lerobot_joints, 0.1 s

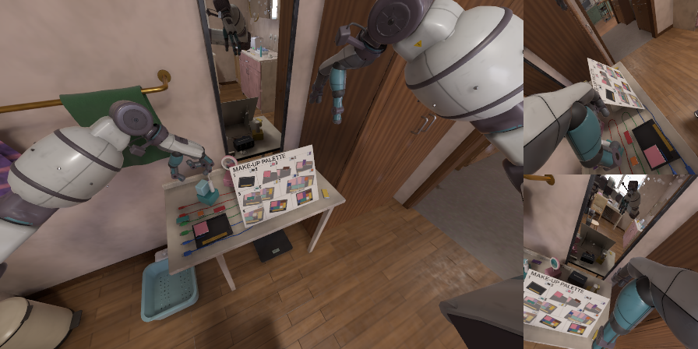R joints 81 64 -40 121 -112 96 -135, 614 -321 534, 0 0 -100, 100 0 0, 119, tips 21 -14 152, 30 130 154, 6 130 155. L joints 70 43 -50 107 82 -82 -24, 636 121 317, -1 10 -99, -23 97 10, 37, tips 23 -18 143, 22 -98 145, 9 -54 92. Torso joints 538. Base. Camera 147 -17 759, 70 -16 -70, -22 -97 0
{"right_j1.pos": 81.3, "right_j2.pos": 64.2, "right_j3.pos": -39.8, "right_j4.pos": 121.2, "right_j5.pos": -112.0, "right_j6.pos": 96.1, "right_j7.pos": -134.9, "right_grip.pos": 100, "right_thumb_x.pos": 21.3, "right_thumb_y.pos": -13.6, "right_thumb_z.pos": 151.9, "right_index_x.pos": 30.0, "right_index_y.pos": 129.6, "right_index_z.pos": 153.6, "right_middle_x.pos": 5.7, "right_middle_y.pos": 130.3, "right_middle_z.pos": 154.5, "left_j1.pos": 69.8, "left_j2.pos": 43.3, "left_j3.pos": -49.7, "left_j4.pos": 107.1, "left_j5.pos": 82.5, "left_j6.pos": -82.0, "left_j7.pos": -23.7, "left_grip.pos": 31, "left_thumb_x.pos": 22.9, "left_thumb_y.pos": -18.3, "left_thumb_z.pos": 143.3, "left_index_x.pos": 22.4, "left_index_y.pos": -97.9, "left_index_z.pos": 144.6, "left_middle_x.pos": 8.8, "left_middle_y.pos": -54.1, "left_middle_z.pos": 92.4, "t1.pos": 538.0, "forward.pos": 0.0, "left.pos": 0.0, "turn_left.pos": 0.0}

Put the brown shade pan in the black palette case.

{"right_j1.pos": 81.3, "right_j2.pos": 64.2, "right_j3.pos": -39.8, "right_j4.pos": 121.1, "right_j5.pos": -112.0, "right_j6.pos": 96.0, "right_j7.pos": -135.0, "right_grip.pos": 100, "right_thumb_x.pos": 21.2, "right_thumb_y.pos": -13.5, "right_thumb_z.pos": 151.9, "right_index_x.pos": 30.0, "right_index_y.pos": 129.5, "right_index_z.pos": 153.6, "right_middle_x.pos": 5.7, "right_middle_y.pos": 130.2, "right_middle_z.pos": 154.5, "left_j1.pos": 69.9, "left_j2.pos": 43.2, "left_j3.pos": -49.7, "left_j4.pos": 107.0, "left_j5.pos": 82.5, "left_j6.pos": -82.1, "left_j7.pos": -23.6, "left_grip.pos": 31, "left_thumb_x.pos": 22.8, "left_thumb_y.pos": -18.2, "left_thumb_z.pos": 143.3, "left_index_x.pos": 22.1, "left_index_y.pos": -97.6, "left_index_z.pos": 144.5, "left_middle_x.pos": 8.8, "left_middle_y.pos": -54.1, "left_middle_z.pos": 92.6, "t1.pos": 538.0, "forward.pos": 19.2, "left.pos": -29.4, "turn_left.pos": 0.0}
